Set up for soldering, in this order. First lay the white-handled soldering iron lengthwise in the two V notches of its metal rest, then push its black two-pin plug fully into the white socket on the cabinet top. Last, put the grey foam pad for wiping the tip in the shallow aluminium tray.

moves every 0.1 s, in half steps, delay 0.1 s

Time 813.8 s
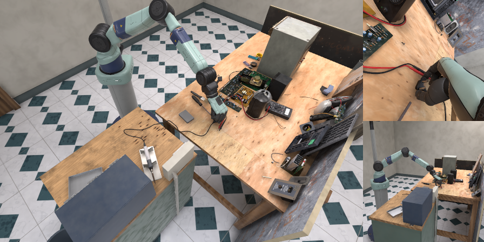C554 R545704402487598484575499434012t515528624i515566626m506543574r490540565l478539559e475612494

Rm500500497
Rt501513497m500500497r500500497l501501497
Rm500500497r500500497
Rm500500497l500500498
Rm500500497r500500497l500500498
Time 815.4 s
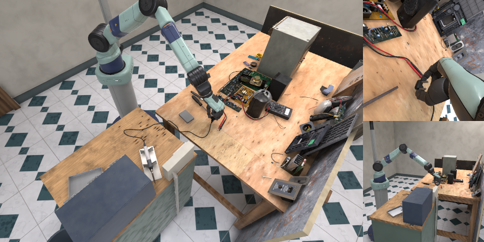C554 R539696399493598480596501473012t515528624i515566626m506545565r490542558l478541552e465599481

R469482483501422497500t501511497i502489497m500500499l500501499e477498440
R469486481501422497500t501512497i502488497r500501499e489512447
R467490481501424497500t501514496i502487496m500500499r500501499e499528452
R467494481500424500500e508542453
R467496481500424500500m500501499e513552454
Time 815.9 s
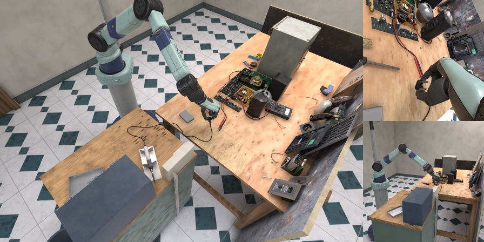C554 R534693396504598479598500519011t515529624i515565625m507545564r490543556l478542551e463599473

R467500481500424500500t501513497e516564453
R467502481502424499500e517574448
R467506481502424499500e517582446
R467510483503426501500e508580441
R469514483501430502500
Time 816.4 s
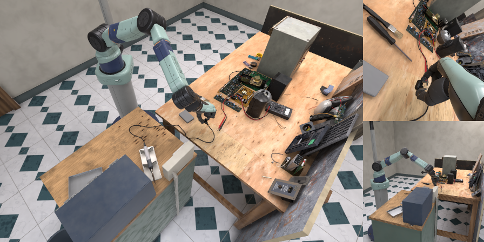C554 R527693392514598484573500568012t515528624i515565625m507545563r490543556l478542551e466614462

R472520484501436502500
R477532488500452500500
R485544492502466499500
R492538496t501512497i501489498
Rt501508498i501493499
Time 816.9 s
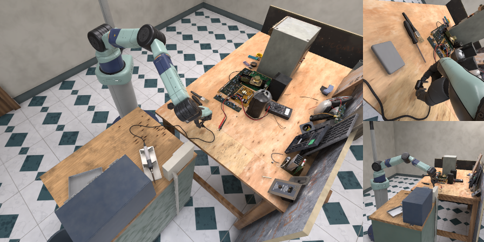C554 R524699390518598490548500588012t515528624i515565625m507545563r490543556l478542551e465625452

Rt501506499i501494499m500499501r500500501
Rm500499502r500499501l501499501
Rr500499502
Rt500507498m500500502l501499502
R500502500
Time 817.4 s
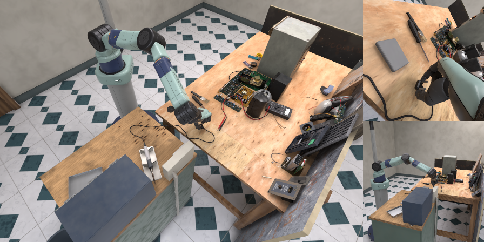C554 R523701390518598490547500588012t515528625i515566626m507544565r490542558l478541552e465626451

R500514500
R500526500t500505499i501495499
R500526500t500502500i500498500
R500518500t500499500i500501500
Rt500497500i500503500
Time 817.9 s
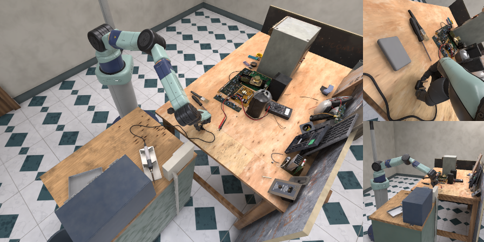C554 R523704390518598490547500588013t515527625i515567626m507544565r490542559l479541553e465627451

Rt500495500i500505500
Rt500494500i500506500m500500502r500500502l500499502
Rt500496500i500503499m500499505l500498503
Ri500502499m500500506l501498503
Ri500500499m500500505r500500502l501499503
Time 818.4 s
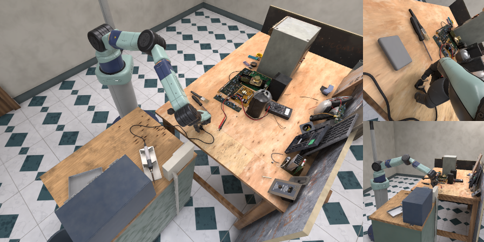C554 R523704390518598490547500588022t515521624i515572625m507544570r490542561l479539556e465628451

Rm500500504
Ri500499500r500500502
Rr500500502l500500501
Rl500500501
Rr500500502l500500501
Rr500499501
Rr500499501l500501501
Rr500499501
R500496500
R500474500500502500500r500499501
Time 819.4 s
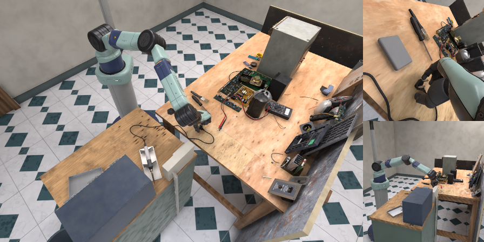C554 R523704390518598490547500588022t515521624i515572625m507544574r490541565l479539559e465628451

R500450500502508499500
R500442500506526498500
R500448500509546495500e508452539
R500460500511564494500e513448553
R500470500512576492500e513444561
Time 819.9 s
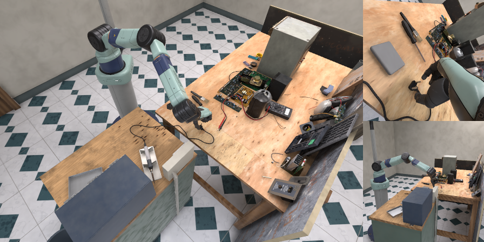C554 R524696390518598491560497580022t515521624i515572625m507544574r490540566l479539560e466620456

R500476500514584491500
R498482501516590491500
R498484501518594490500
R498486501518596490500
R498490501518598490500e520468590
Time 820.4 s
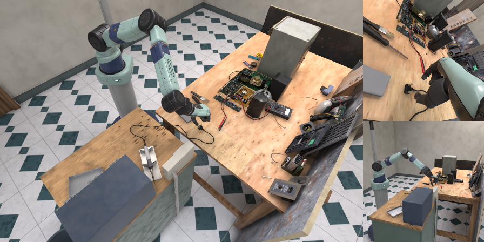C554 R524692390518598490593486534022t515521624i515572625m507544574r490540566l479539560e467609469

R498492501517598493500e525478597
R498494501517598493500
R498494501515598493500
R498496501515598493500
R499498503515598493500
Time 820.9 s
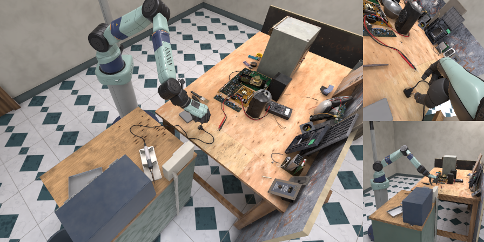C554 R523690390517598491593481468022t515521624i515572625m507544574r490540566l479539560e471605487

R499500503515594493500
R501502502513590496500
R501504502511584496500
R503504501510580497500e528548567
R504504499510576497500
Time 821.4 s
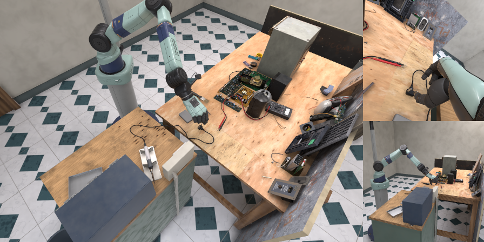C554 R523691390515599492556485418022t515521624i515572625m507544574r490540566l479539560e474608501

R504504499510578499500
R504508499512584498500e548638558
R500508500513590500500e539626536
R498510501513596500500e525592505
R498510501515600500500e514556472
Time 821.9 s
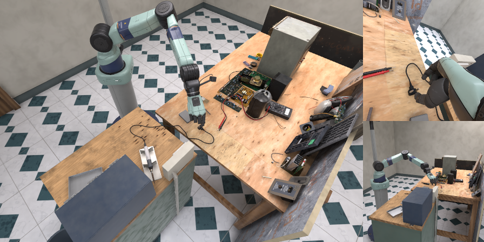C554 R523692391512599493505493400022t515521624i515572625m507544574r490540566l479539560e481629510

R496510499514600498500e508526447
R497506497510578499500e502508447
hold
hold
R500500500500508500500
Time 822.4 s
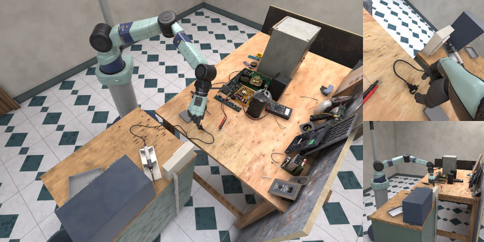C554 R522694391509599495456499410022t515521624i515572625m507544574r490540566l479539560e482632504

R500500500
hold
hold
R499516503502516499500e500506487
R499532503502530499500e502514474
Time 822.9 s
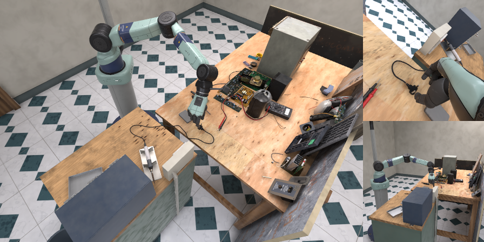C554 R522694390509599494453499412022t515521624i515572625m507544574r490540566l479539560e482632503

R499546503500538500500e501516464
R500548500500538500500e500516462
R503548501500526500500e499508465
R502542499e497500472
R502530499500506500500e498496482
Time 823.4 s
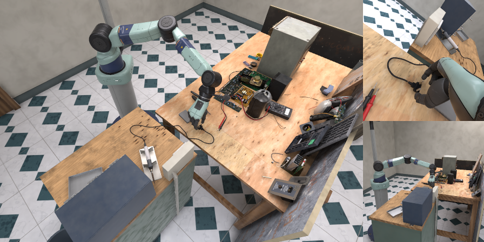C554 R522703391508599493435500424022t515521624i515572625m507544574r490540566l479539560e483635496

hold
hold
Rt501505500i500496500
hold
Rt501506500
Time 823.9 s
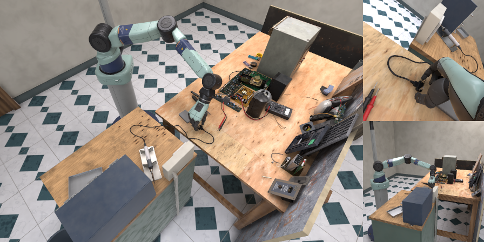C554 R522705391508599493434500425019t514522625i515569625m507544574r490540566l479539560e482634495

Rt501506500i500496501
Rt501506500
Rt500506500i500495500
Rt500503500i500495500
Rt500506498i500493498
Rt501511497i502489497m500500497r500500497l500500498
Rt501515495i502485495l501500497
